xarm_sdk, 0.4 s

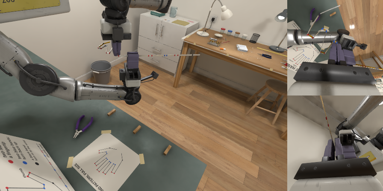R 443 127 366, 0 0 100, -73 69 0, 7. L 378 112 370, 0 0 -100, 60 80 0, 0. Camera 760 -288 632, -40 65 -65, 81 58 9
right.set_servo_cartesian([442.9, 127.3, 365.9, 0.0, -0.1, 46.5])
right.set_gripper_position(61)
left.set_servo_cartesian([377.5, 111.9, 369.9, 179.8, 0.0, 143.3])
left.set_gripper_position(3)

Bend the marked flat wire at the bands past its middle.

right.set_servo_cartesian([452.6, 139.6, 366.9, 0.1, 0.2, 47.4])
right.set_gripper_position(76)
left.set_servo_cartesian([377.4, 111.9, 369.9, 179.9, 0.0, 143.3])
left.set_gripper_position(0)
